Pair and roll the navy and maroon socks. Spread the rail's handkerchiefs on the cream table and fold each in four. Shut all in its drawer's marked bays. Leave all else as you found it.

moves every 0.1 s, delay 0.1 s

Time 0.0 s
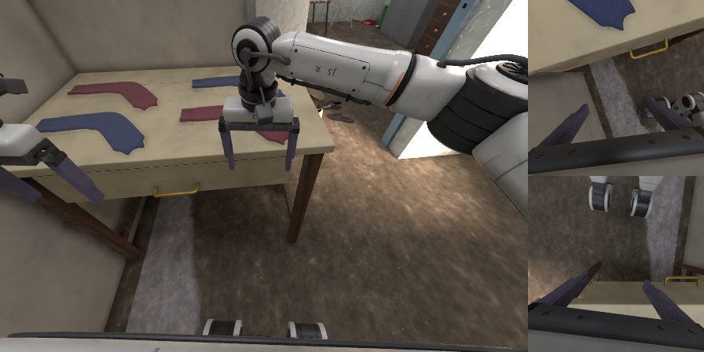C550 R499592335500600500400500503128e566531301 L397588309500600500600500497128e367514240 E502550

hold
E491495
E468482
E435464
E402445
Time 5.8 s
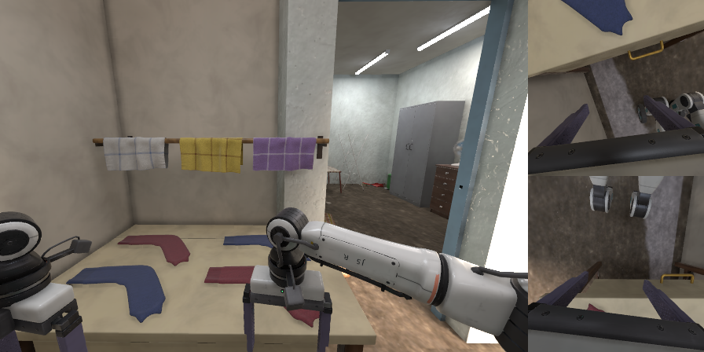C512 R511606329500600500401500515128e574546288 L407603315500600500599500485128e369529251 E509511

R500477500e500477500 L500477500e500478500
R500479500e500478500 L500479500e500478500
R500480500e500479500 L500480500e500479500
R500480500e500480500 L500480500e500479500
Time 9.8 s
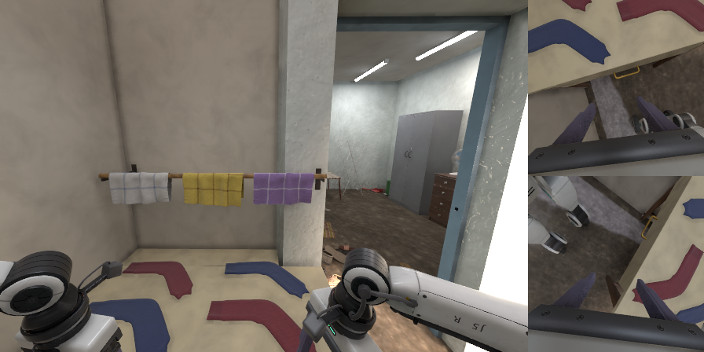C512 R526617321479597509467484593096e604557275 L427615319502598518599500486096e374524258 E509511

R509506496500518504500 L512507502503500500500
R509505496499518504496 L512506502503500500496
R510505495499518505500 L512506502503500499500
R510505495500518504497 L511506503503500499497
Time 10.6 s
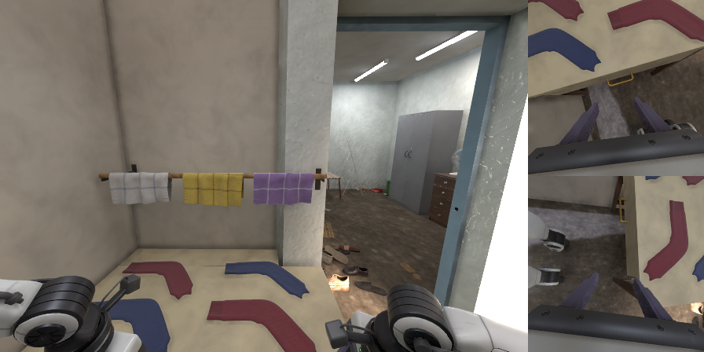C512 R534622317475595521522484596081e616562264 L437621321504596526599500485081e379521267 E509511

R510505496500517504500 L511505502503500499500
R509505496500517504496 L511506502503500499497
R509505495499516504500 L511506502503500499500
R509505496499516504497 L511505502503500499497
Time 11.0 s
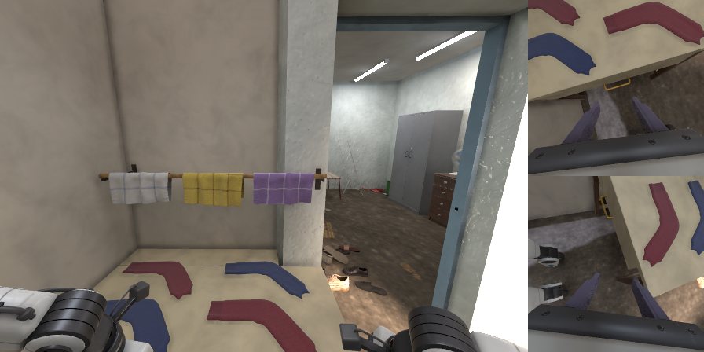C512 R538624315476593527547487587074e620564259 L442623322504595531599500485075e383520272 E509511

R508505496499516503500 L510505502503500500500
R508505497500515503500e505501492 L510505502503500500497
R509505497500514503500e506500491 L509505502502500499500
R508505496500514503495 L509505501502500499497
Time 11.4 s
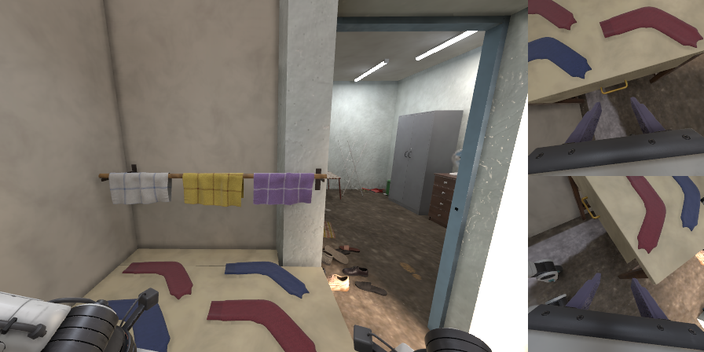C512 R542626313478592532568491573071e623566255 L447626323505594535599501485069e387520276 E509511

R508504496499513503500 L509505501503500499500
R508504496499513503500 L509505501
R508504497500512503500 L508504501502500500500
R506503497500511503496 L508504502502500500496
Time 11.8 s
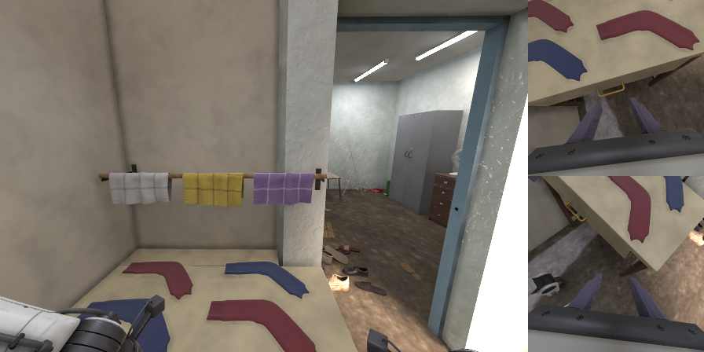C512 R546628312480591536582495558066e625567251 L451628323506592538599500485066e389521280 E509511

R506503497500511502500 L507504501502500499500
R506503498500510502500 L506503502502500499500
R505503498499509502500 L506503501
R505503498499508502500 L505503501501500500500
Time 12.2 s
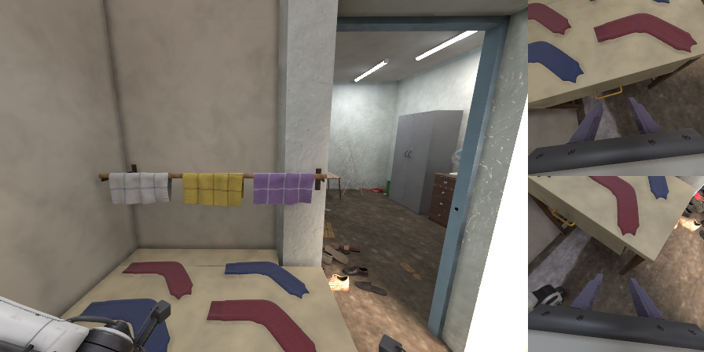C512 R549630310483591539590498543062e626568248 L454630324506591541599500486062e392523283 E509511

L503502501
R500500499500501500497 L501500500501500500497
L500500500500500500497
R500500500
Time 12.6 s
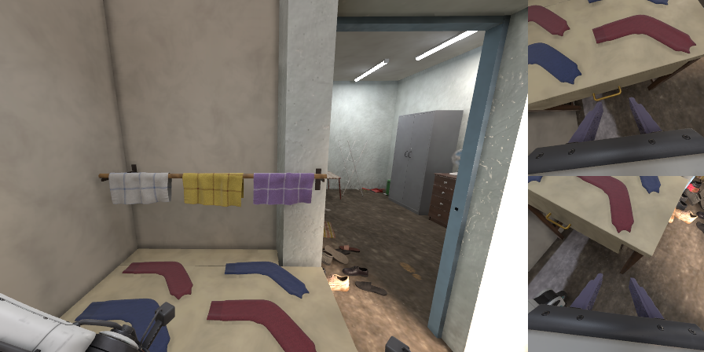C512 R550630310484591539593500536062e626569247 L456630325506591542599500486062e393523285 E509511

hold
hold
hold
hold
Le495506499
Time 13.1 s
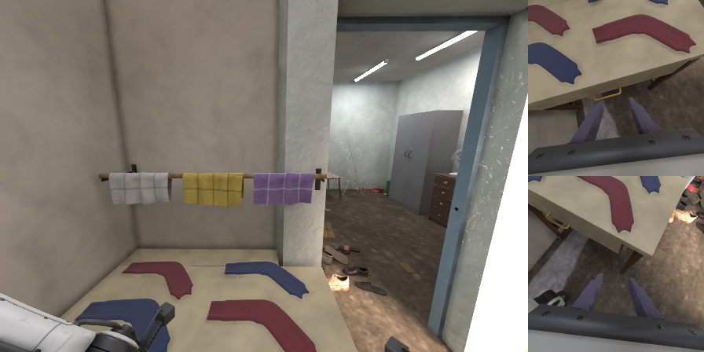C512 R550630310484591539593500537059e626569247 L456630325506591542599500486059e393523285 E509511

Le489516497
Le486521496
Le485522495
Le489519496
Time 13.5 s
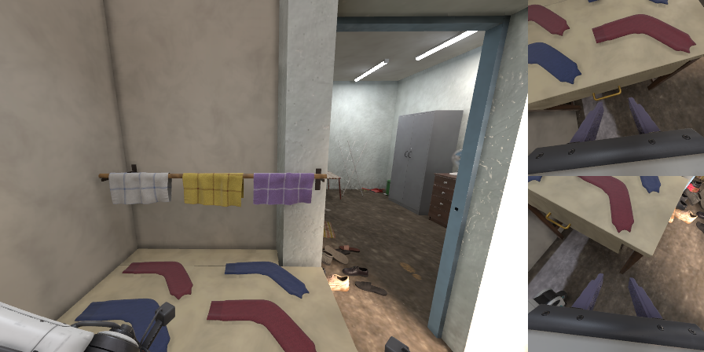C512 R550630310484591539593500537059e626569247 L456630324506591541599500486059e389529284 E509511

hold
L500500500
hold
hold
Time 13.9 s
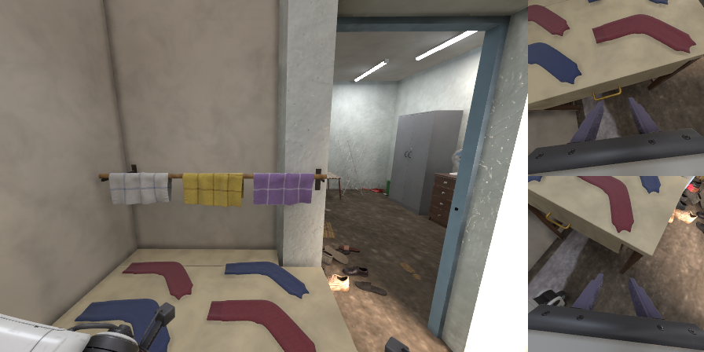C512 R550631310484591539593500536059e626569247 L455631325506591542599500485059e387534283 E509511

hold
L499500500
L494498502501499501500
L486496506502498502500
L476494509503497503500
L467492511504495504500
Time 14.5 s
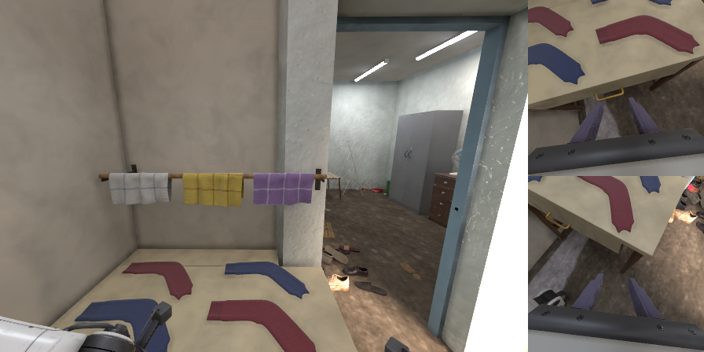C512 R550631310484591539593500537059e626569247 L452630326504590543599502487059e385534281 E509511

L460490510504493505500
L454489509504492506500e482500475
L449489507504491506500e481502471
L447490503503490506500e479508467
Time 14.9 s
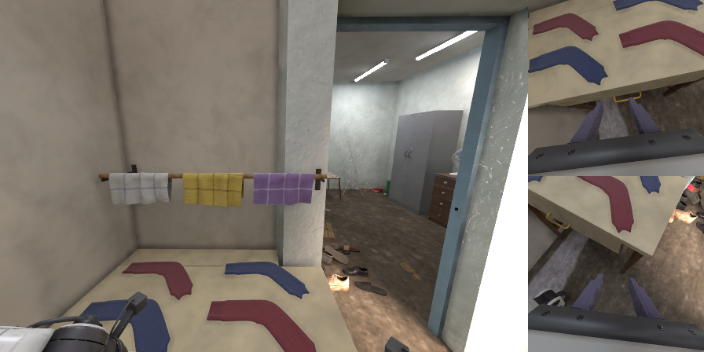C512 R550631310484591539593500537059e626569247 L435626330494588548600509497059e377534271 E509511

L448492498502490506500e480515466
L451496494502490505500e482519465
L458501491501491503500
L467505489500492501500
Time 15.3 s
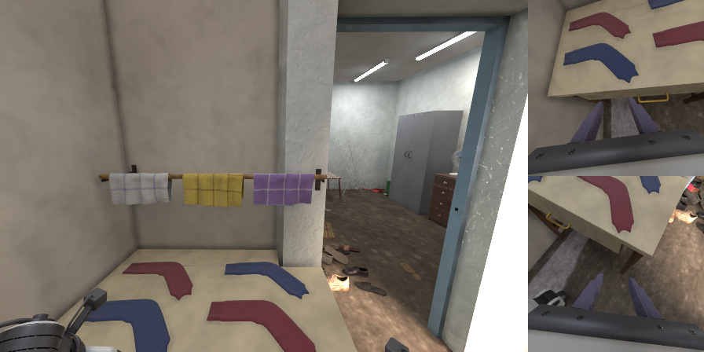C512 R550631310484591539593500537059e626569247 L413623329480585549598516511059e368541255 E509511

L477509488499493500500e493536472
L490513489498495499500e498537480
L502516492498498497500e503546485
L515518495498501495500e508552490
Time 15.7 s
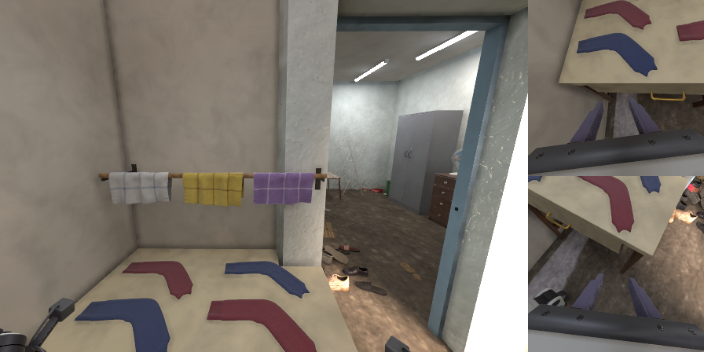C512 R550630310484591539593500537059e626569247 L403625325476586546597516521059e365556242 E509511

L526518497498504495500e512550497
L534514502499506495500e516546503
L541510505499507495500e520543511
L544506507500509495500e523538515
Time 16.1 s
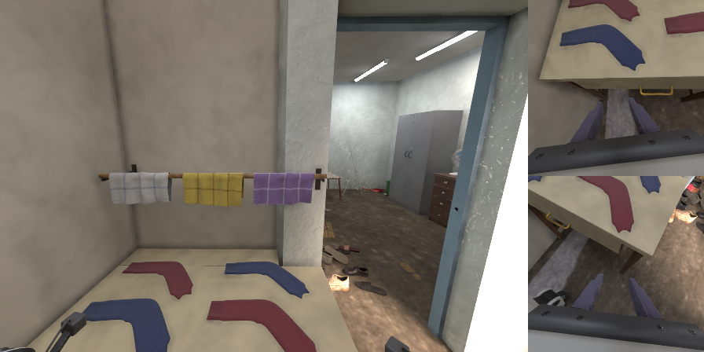C512 R550630310484591539593500537059e626569247 L413633324485588545598509515059e370579241 E509511

L546501509501510496500e523533517
L545498509501510496500e523527519
L543495509502510497500e521522519
L539494508502510498500e520517518
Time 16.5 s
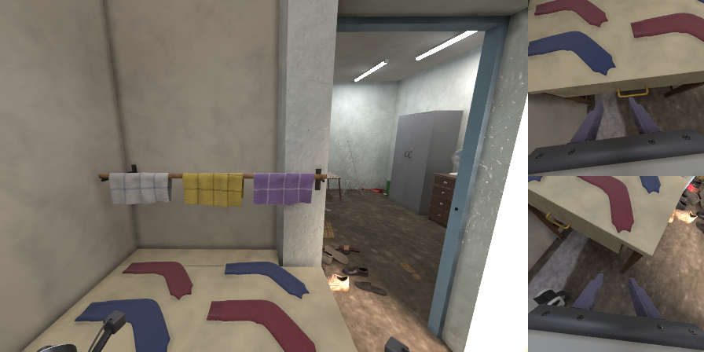C512 R550631310484591539593500536059e626569247 L433634327497589546600503501059e380594248 E509511

L534493506502508498500
L527493505502507498500
L520494503502505499500
L513496502501503499500
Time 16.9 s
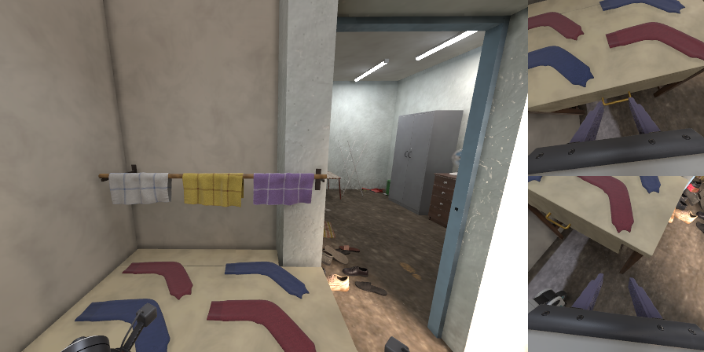C512 R550631310484591539593500537059e626569247 L448631330506587549599500488059e388600256 E509511

hold
L501500500500501500500
hold
hold
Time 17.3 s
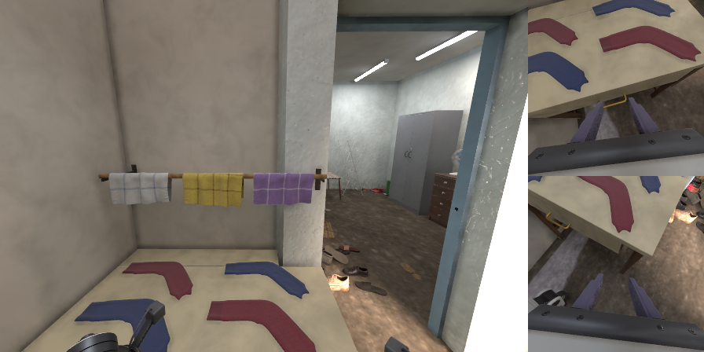C512 R550631310484591539593500537059e626569247 L451630331507587549599500485059e390601257 E509511

B500500501
B500500508
B500500520
L499500500 B500500534
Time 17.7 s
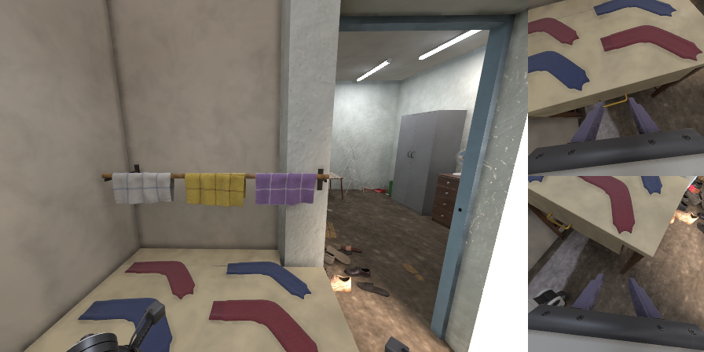C512 R550631310484591539593500537059e627569246 L451630331507587549599500485059e390601258 E509511

R499500501 B500500546
L499500500 B500500556
B500500564
R499500500 B500500570
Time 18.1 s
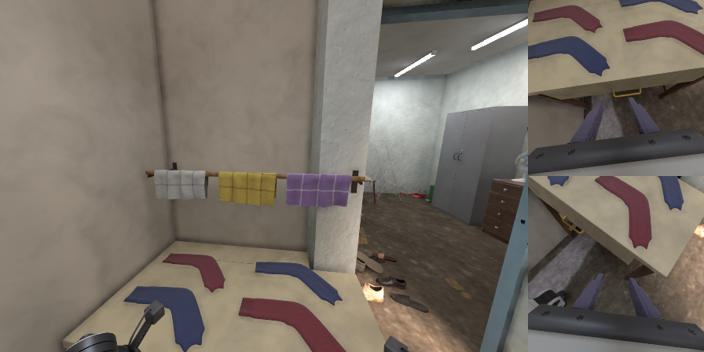C512 R550631310484591539593500537059e627569244 L451630331507587549599500485059e390600260 E509511

L499500500500499500500 B500500573
B500500573
B500500570
B500500565
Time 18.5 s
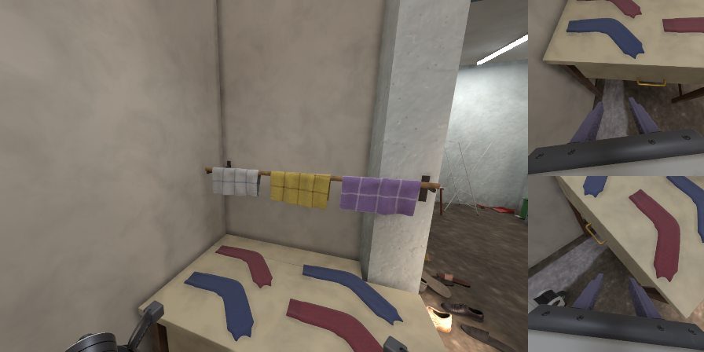C512 R550631310484591539593500537059e627569244 L451630331507587549599500486059e391600260 E509511

L501500500 B500500558
B500500549
B500500537
R501499500 B500500524
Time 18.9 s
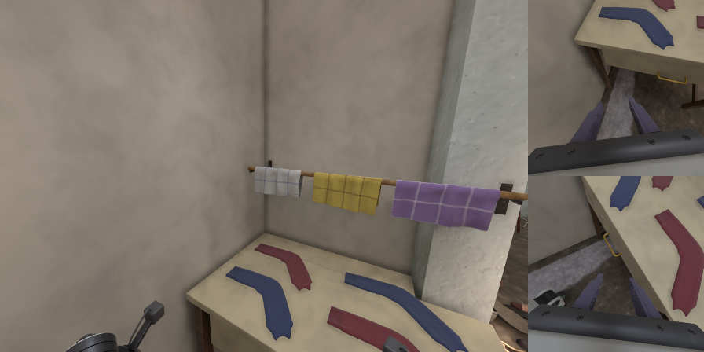C512 R550631310485591539593500536059e627569246 L451630331507587549599500486059e390601259 E509511

L501500500 B500500511
R501500499 L502500500500501500500 B504500502
B514500499
B525500499
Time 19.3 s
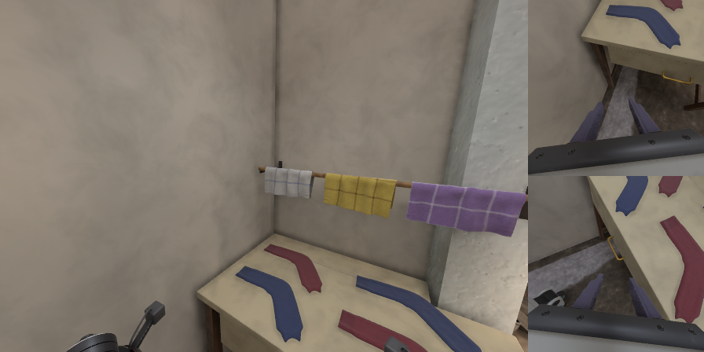C511 R550630310485591539593500537059e626569247 L452630331508586550599500485059e389601257 E509511

R501502502500500500500 B536500500
B545500501
B553500501
B559500500
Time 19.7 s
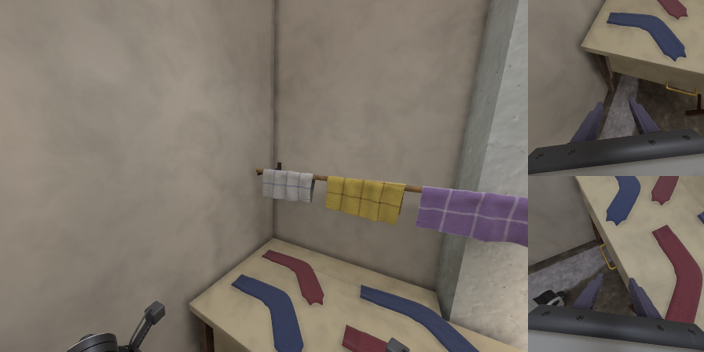C511 R550631310485590540593500536059e626569244 L451630331508587550599500485059e389601255 E509511

R500500501 B562500500
B564500500
B564500500
B562500500
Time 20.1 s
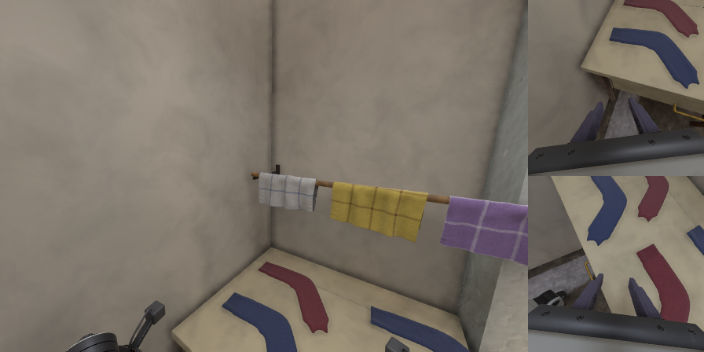C512 R550631310485591539593500536059e626569244 L451630331508587549599500485059e389601254 E509511

B558500500
B552500500
B545500500
B536500500
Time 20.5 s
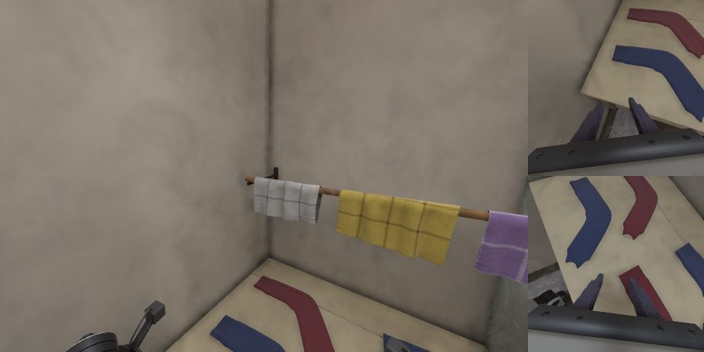C512 R550631310484591539593500537059e626569244 L451630331508587549599500485059e389600255 E509511

B525500500
B514500500
B504500498
B500500489
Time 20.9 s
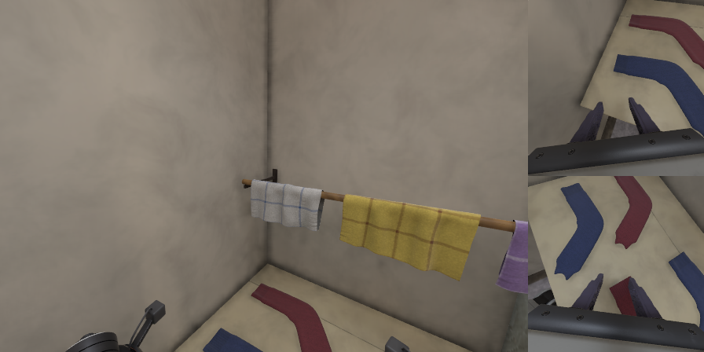C512 R550631310484591539593500537059e626569247 L451630331508587549599500485059e389600257 E509511

B499500474
B500500458
L501500501 B500500445
R501500499 B501500437
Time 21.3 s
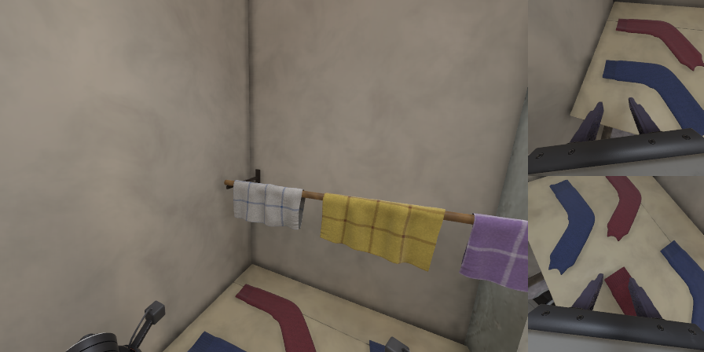C512 R550631310485591539593500536059e626569250 L452630331508587549599500485059e388601255 E509511

L501500500 B501500432
B500500431
B500500434
B500500440
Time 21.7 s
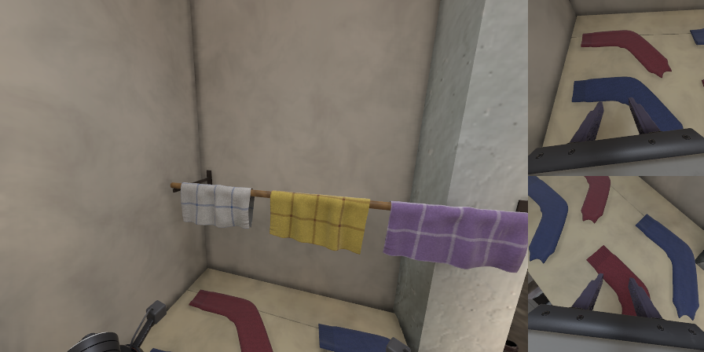C512 R550631310484591539593500537059e626569250 L452630331508587549599500485059e388601255 E509511

B500500450
B500500463
L499500500 B500500478
R499500501
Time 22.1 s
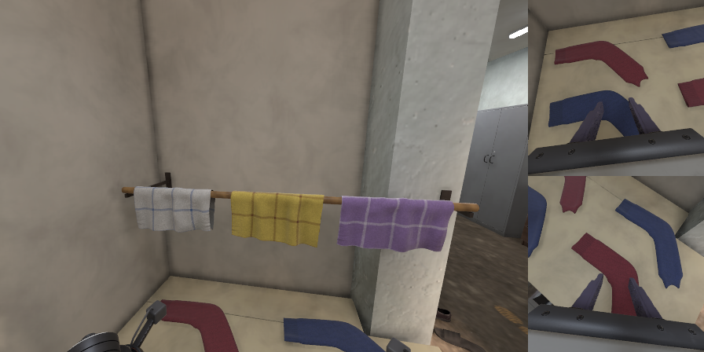C512 R550631310484591540593500537059e626569248 L452630331508587549599500485059e389601257 E509511

L498500500
hold
R500500500
hold
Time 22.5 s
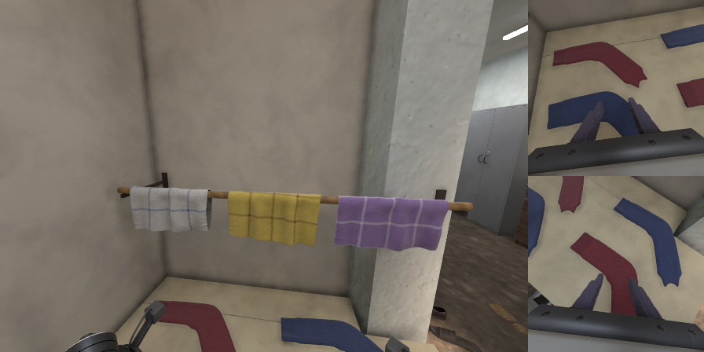C512 R550631310484591539593500537059e626569247 L451630331508587549599500485059e389600257 E509511

hold
E499505
E498524
E495555
E493587
E492608
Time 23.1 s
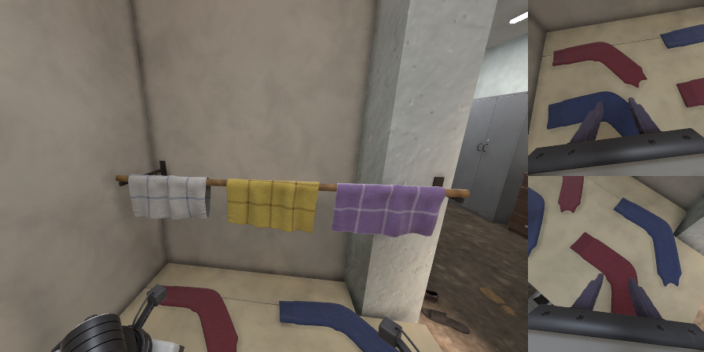C517 R549628310484591539593500537059e626567248 L450628330507587549599500486059e389598257 E508517

E492610
E493593
E495560
hold
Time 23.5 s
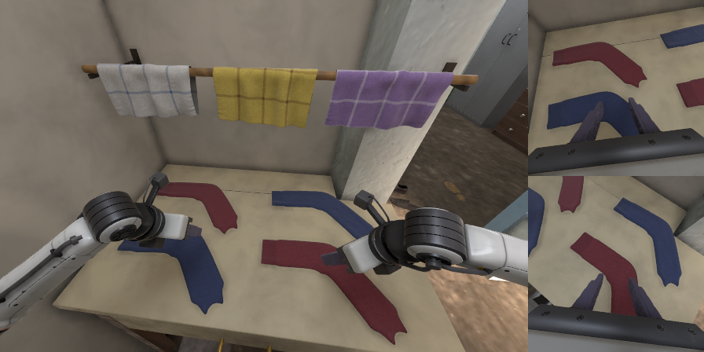C543 R547618314483591539592500540059e625556254 L447617332506587550599500488059e388588256 E506543

hold
hold
hold
hold
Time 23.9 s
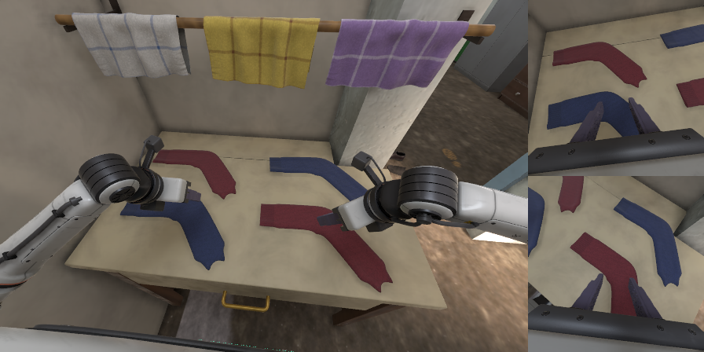C549 R546615316483591539591500541059e625554257 L447615333506587550599500489059e388585257 E506549

hold
R493501504 L496501506
R485503508501500500500 L492503512
R480504511 L489505516501500500500
R478505511501500501500 L489505518
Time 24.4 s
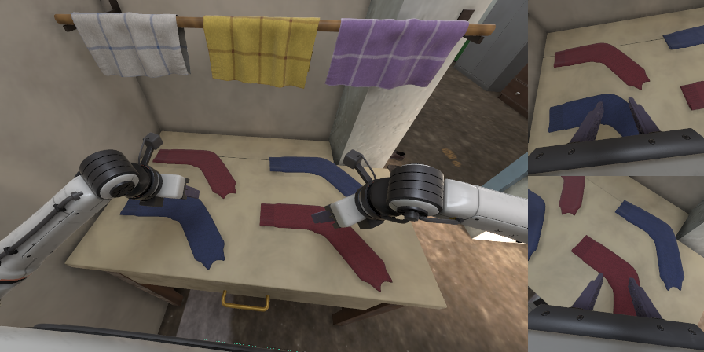C549 R542616319483590539591500541059e623555260 L444616336506587550599500489059e388585257 E506549

R476505513502500501500 L488505520
R473505514502500501497 L486504522501500500500
R471506516502500501497 L485505523
R470506516502500501500 L484506524501500500500
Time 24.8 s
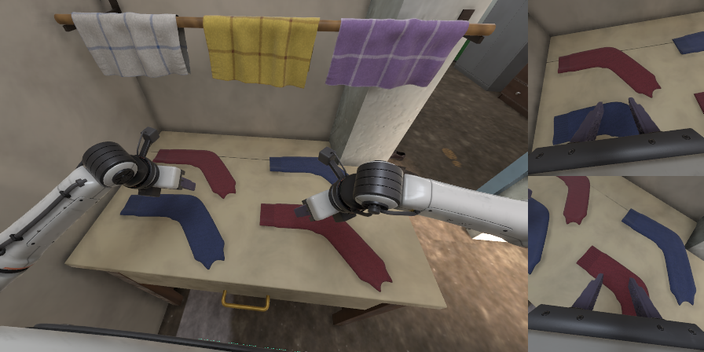C549 R531618325482589541591500541059e614560268 L439618346506586551599500489059e387584258 E506549

R469506516502500501500 L484506525502500500500
R468506518502500501496e472505519 L484506526
R467506518502500501500 L483507527501500500500
R466506519503500501500 L483507528501500500500
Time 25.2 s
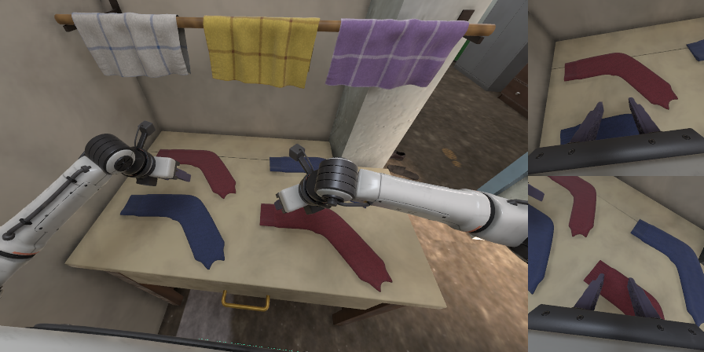C549 R517622333481588544591500540055e602564277 L431621357506585552599500489059e388583261 E506549

R465507518 L483507528502500500500
R465507519502500501500 L482506528
R465506519503500502500 L482507528
R466506518503500502497 L483507528502500500497
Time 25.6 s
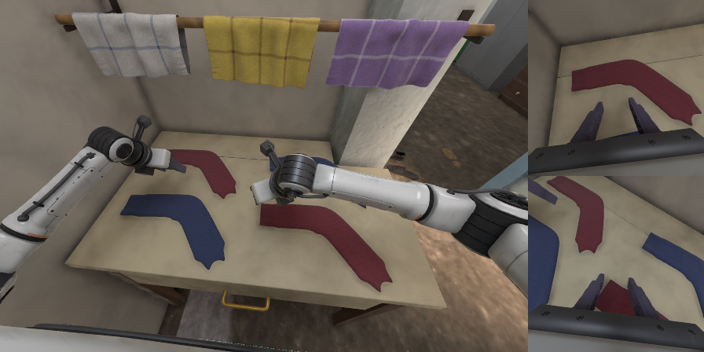C549 R501625341480586546592500540055e587566284 L424624370506584553599500489059e390582265 E506549

R467506518 L483506527
R467506518502500501500 L482506526
R468506517503500501500 L484506525501500500500
R470506516 L485506525502500500500
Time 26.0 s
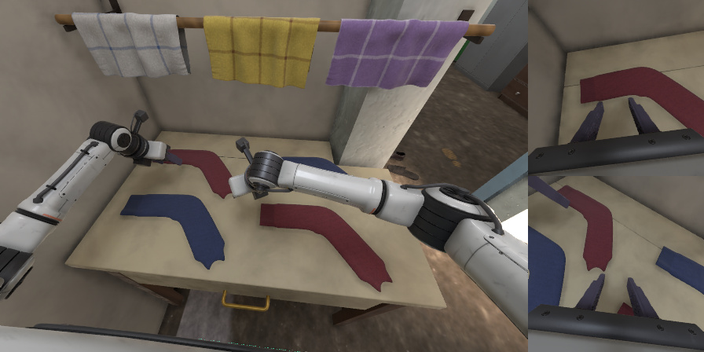C549 R486628349479585549592500540052e572568287 L416627382506584555599500489056e394581272 E506549

R471505515502500501500 L485505523
R473505515502500501500 L486505522
R476505513502500501500 L487505520501500500500
R477504512502500501500 L489505518
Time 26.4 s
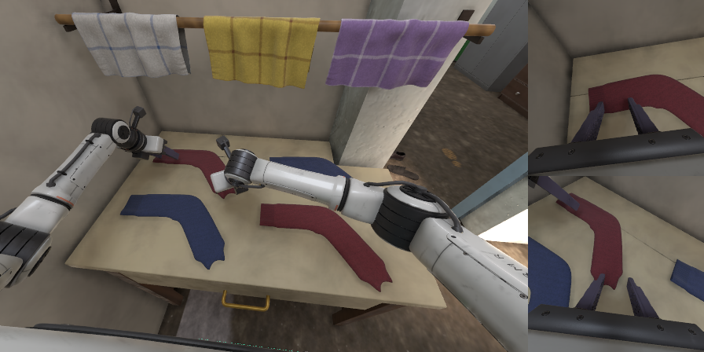C549 R474630356478583551592500540052e558568288 L410630392507583556599500488056e398579279 E506549

R480504511502500501500 L490504516501499500500
R483503509 L492503514501499500500
R491502505 L495501508
hold
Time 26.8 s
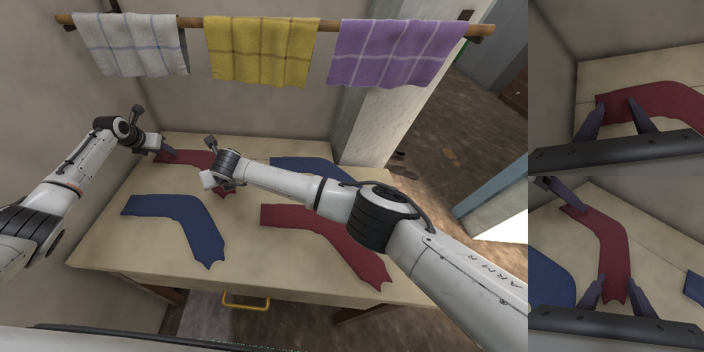C549 R466632360477582552592500540052e546567287 L406632399507582557599500489056e403576285 E506549

R500499500
hold
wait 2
R500501500 L500501500
R500503500 L500503500
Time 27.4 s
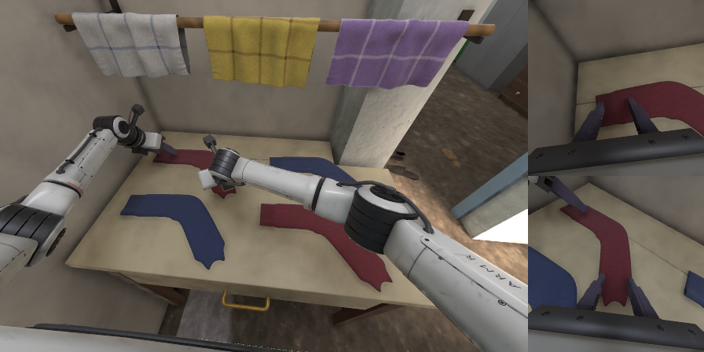C549 R466632360477582552592500540052e545567287 L406632399506582557599500489056e403576285 E506549

R500505500 L500505500
R500505500 L500505500
R500505500 L500505500
R500505500 L500504500
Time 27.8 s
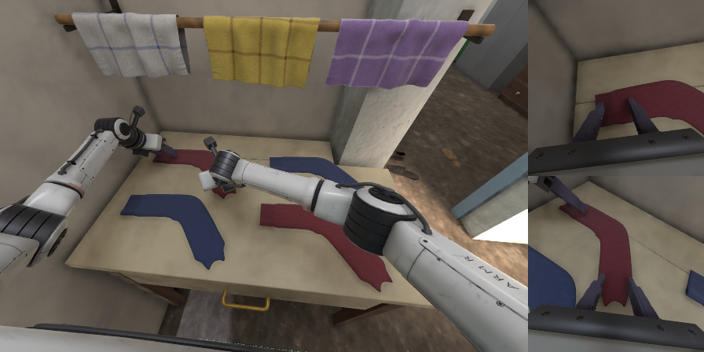C549 R466633360477582552592500540052e545568287 L406633399506582557599500489056e403576285 E506549

R500504500 L500504500
R500504500 L500505500
R500504500500500500497 L500505500
R500504500 L501505500
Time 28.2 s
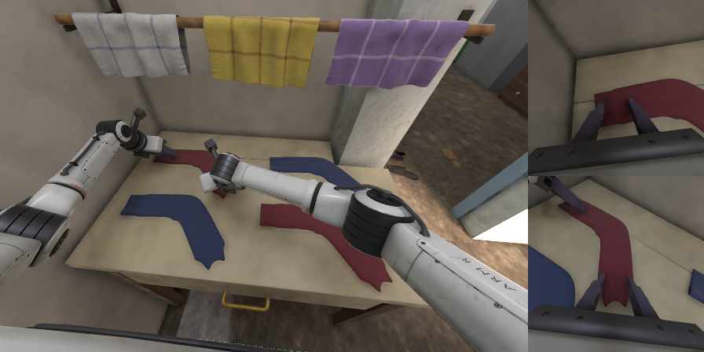C549 R466635360477582552592500540052e544568286 L405635399506582557599500489056e404576285 E506549

R500505500 L501506500
R500507500 L500508500
R500501501 L500501500
hold
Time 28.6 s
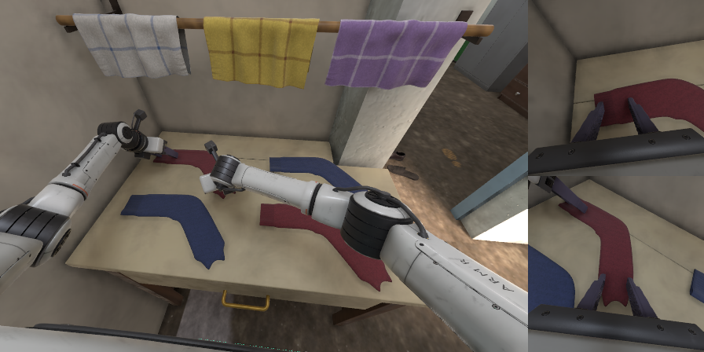C549 R465636361477582553592500540049e544569287 L405636400506581558599500489056e404577286 E506549

R501501501
L500501500500500500500
hold
R500501500
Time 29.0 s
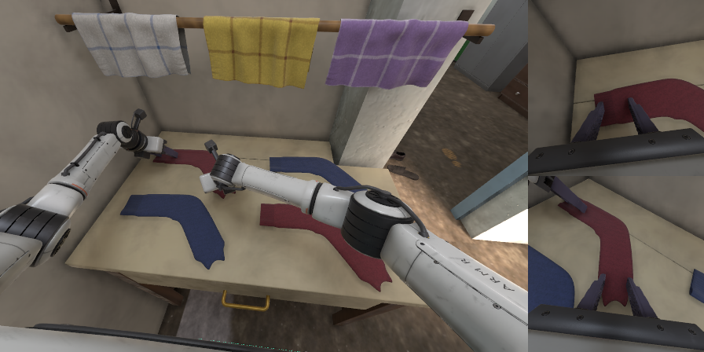C549 R465636360477582553592500540049e544569286 L405635399506582557599500489056e404576286 E506549

hold
R500502500 L500502499
L500503499
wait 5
R501502500500500500494 L500503500499500500494
hold
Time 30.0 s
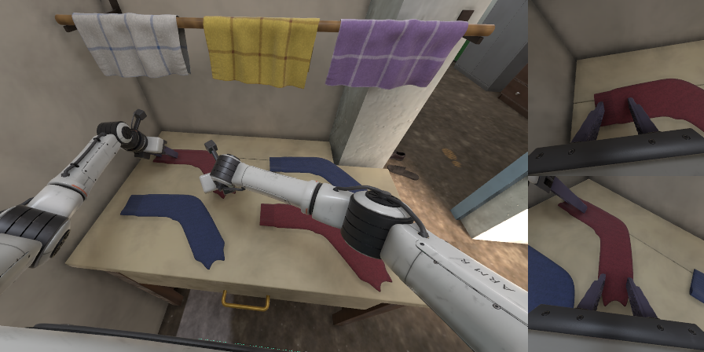C549 R465636361477582553592500540049e544569286 L405636399506582558599500489056e404577285 E506549

hold
R500502500
L500503500500500500494
hold
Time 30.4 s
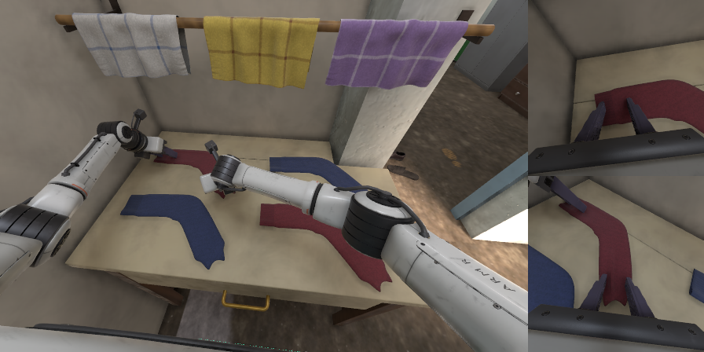C549 R466636361477582553592500540043e545569287 L405636399506582557599500489050e404576286 E506549

hold
hold
R500502500500500500494 L500503500499500500494
hold
